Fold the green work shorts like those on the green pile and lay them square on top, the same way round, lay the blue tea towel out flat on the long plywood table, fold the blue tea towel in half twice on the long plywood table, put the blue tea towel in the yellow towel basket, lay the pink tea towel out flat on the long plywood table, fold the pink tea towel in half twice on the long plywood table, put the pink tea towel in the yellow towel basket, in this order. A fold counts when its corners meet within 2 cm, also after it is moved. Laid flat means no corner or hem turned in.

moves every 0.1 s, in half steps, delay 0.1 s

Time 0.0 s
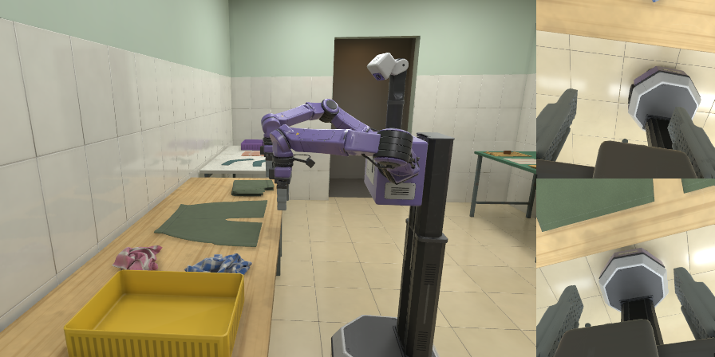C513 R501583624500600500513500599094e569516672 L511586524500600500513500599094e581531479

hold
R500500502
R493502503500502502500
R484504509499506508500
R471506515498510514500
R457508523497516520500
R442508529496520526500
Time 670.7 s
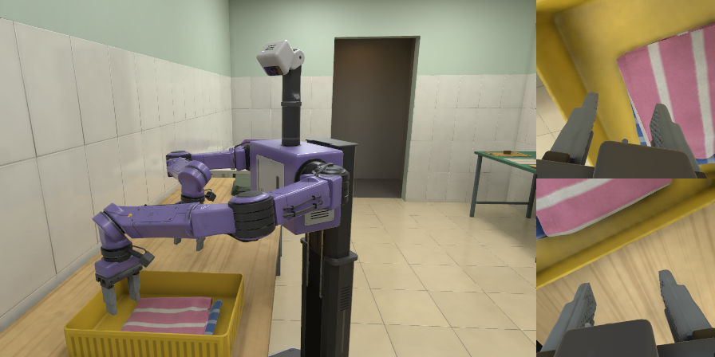C513 R437608493485599501406486531066e414559570 L408623439500600500555500584054e490558422

R518488525 L508490479498548500500
R518490523501500496503 L508492479500550500504e510508491
R518490523 L510492477500550500500e510508490
R518490523501500496503 L510494475500550500503e514508488
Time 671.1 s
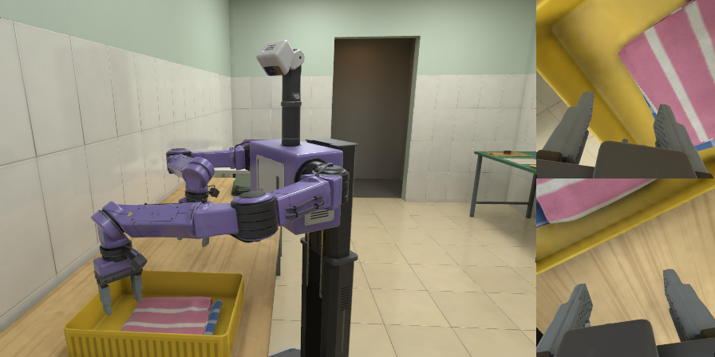C513 R440606497487599501406487531074e413557573 L409621436500600500574500567062e491558420

R518490525 L512494476500550500500e514512488
R518488523499500496503 L512494476500550500504
R516490525 L513494474500550500500
R516492525501500496503e497502518 L513496472500550500503
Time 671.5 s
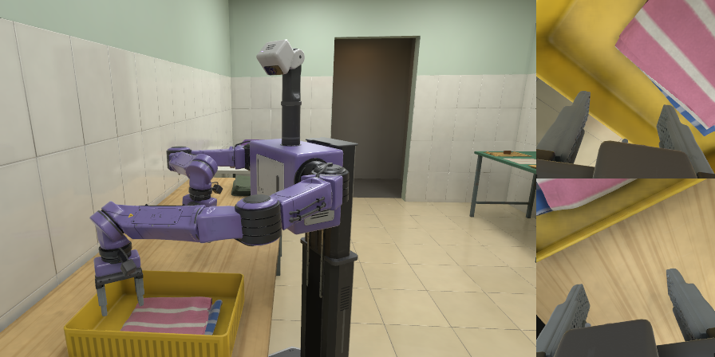C513 R443604500488599501406489531080e413556576 L411620432500600500589500545069e494559418

R514492523e497500518 L513498474500548500500
R515492521 L513498474500544500500
R511492518500500498500 L512498476500538500500
R512494514 L510498479500532500500
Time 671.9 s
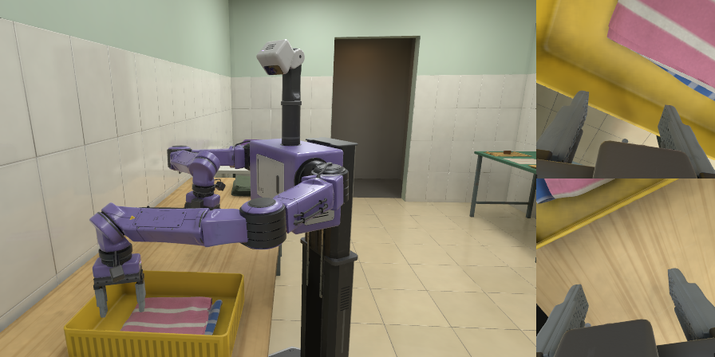C513 R445603504490599500405490531083e413555578 L413620428500600500598500520072e496560417

R508496512 L507498485500522500500
R505496507 L504498490500516500503
hold
hold
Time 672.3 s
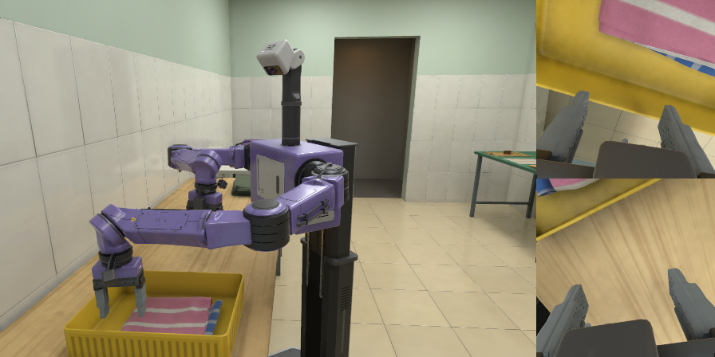C513 R447602506490600500405491531083e413554580 L414619425500600500600500506075e497561416

hold
hold
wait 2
R497498506500500500503 L506494501
R492496513500500500505 L512486502500500500504
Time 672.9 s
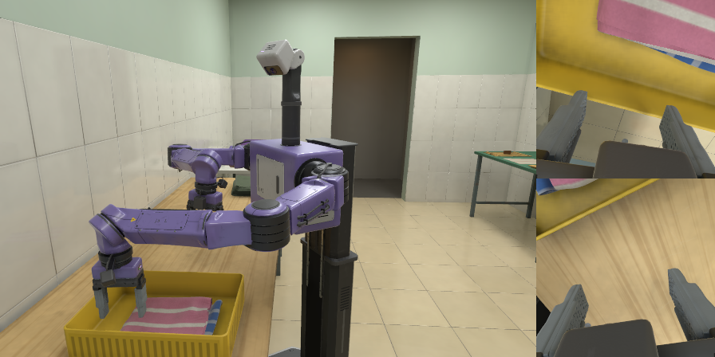C513 R447602506491600501405491531083e413554580 L414619425500600500600500504075e498561415

R481492525 L524472504
R472490536500500500503e497504550 L535458506500500500506
R463486549e501506567 L547446508e541478475
R458486556500500500503 L555440509500500500504
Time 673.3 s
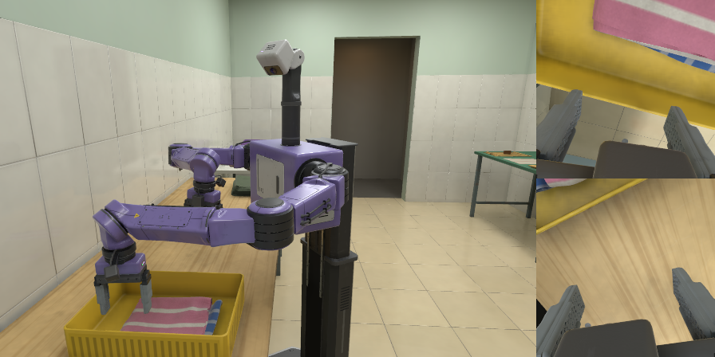C513 R444601509490600500405491531091e413554584 L417616425500600500600500504084e500559413

R457486564 L561438510
R454488567500500500500 L565440509
R453490571e517508592 L567442509
R455492575 L569446510500500498503
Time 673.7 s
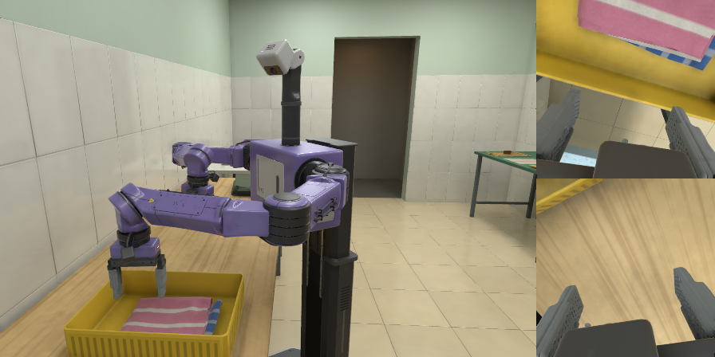C513 R438599518491600500405491531094e413554596 L426607426499600500600501504088e508555409

R454494577 L569448510
R454494581 L572450508
R455496584 L574452507
R457496586e548508598 L574456507e564486484
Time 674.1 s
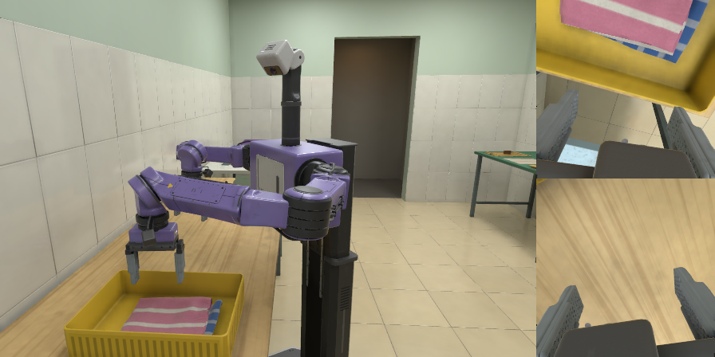C513 R431598530491600500405491531094e417555611 L436598428500600500600500504091e517550406

R459496586e551510592 L572460506e559490488
R462498581 L568464506e554490491
R468498566 L554474505e548494492
R477500549 L540482503
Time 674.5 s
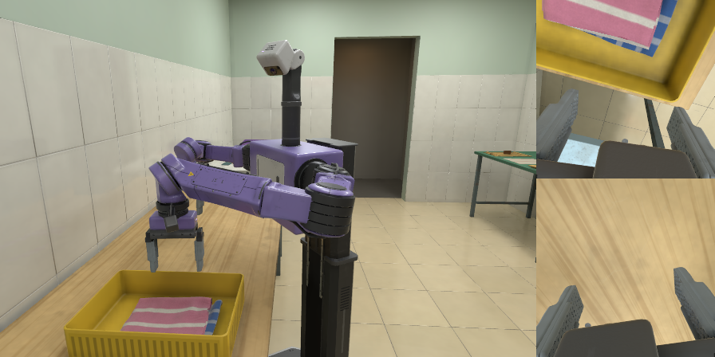C513 R423597545491600500405491531094e427557629 L449591429500600500600500504091e529548403

R487500528 L524490502
hold
L504498499
hold
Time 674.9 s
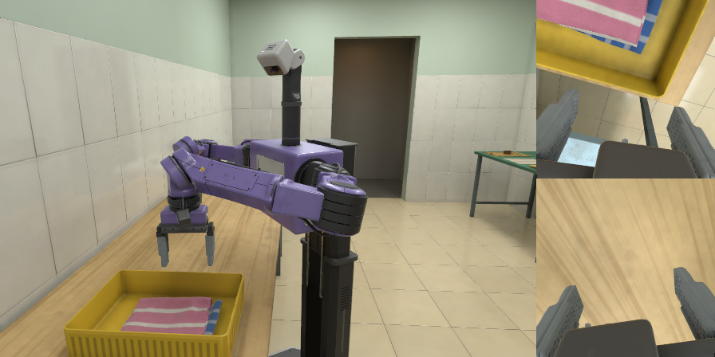C513 R421597549491600500405491531094e430557632 L453590429500600500600500504091e531548403

hold
hold
hold
hold
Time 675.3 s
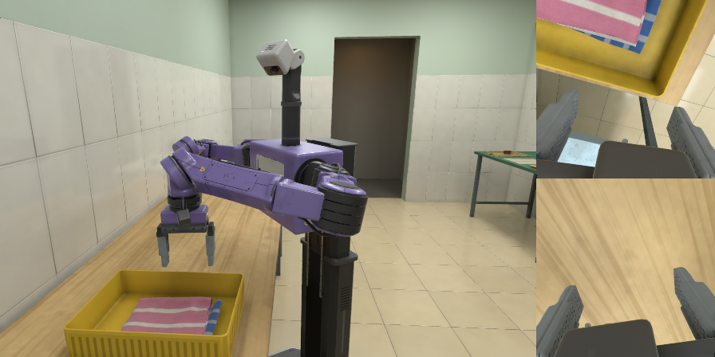C513 R421597549491600500405491531094e430557632 L453590429500600500600500504091e531548403

hold
hold
hold
hold
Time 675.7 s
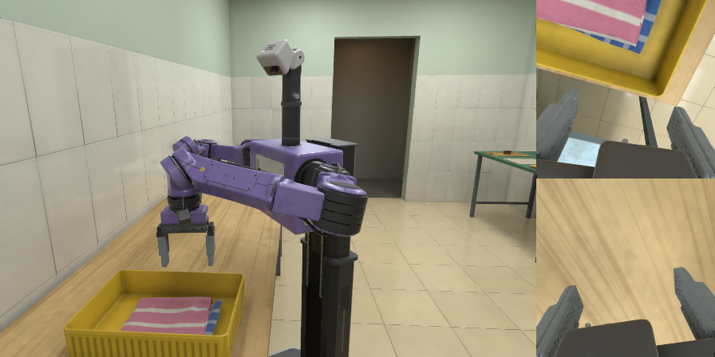C513 R421597549491600500405491531094e430557632 L453590429500600500600500504091e531548403

done
